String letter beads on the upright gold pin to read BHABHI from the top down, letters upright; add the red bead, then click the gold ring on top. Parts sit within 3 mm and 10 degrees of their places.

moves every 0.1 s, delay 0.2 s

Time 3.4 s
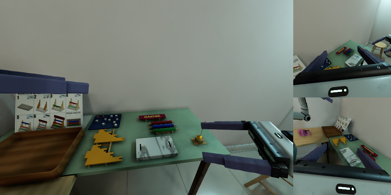C526 R542567308413533538541504591128e614601233 L447524314553536577584495445128e375565253 E492526

hold
B501500495
B503500483
B505500467
R501500500 L501500501 B507500452
L502500501 B509499440
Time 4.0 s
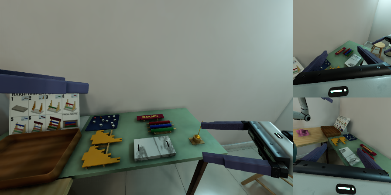C526 R542567308413533538541504591128e614601233 L447524314553536577584495445128e376565253 E492526

R501500500 B511499434
B511499432
B510500435
B509500443
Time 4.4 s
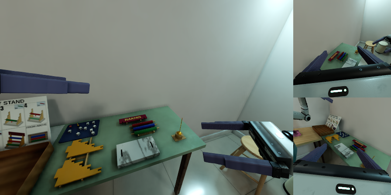C526 R542567308413533538541504591128e614601233 L448524314553536577584495445128e376565253 E492526

B507500455
B505500469
R499500500 L499500499 B502500485
L498500499
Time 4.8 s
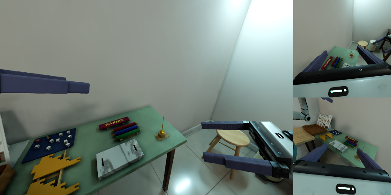C526 R542567308413533538541504591128e613601234 L448524314553536577584495445128e375565251 E492526

R499500500
hold
hold
hold
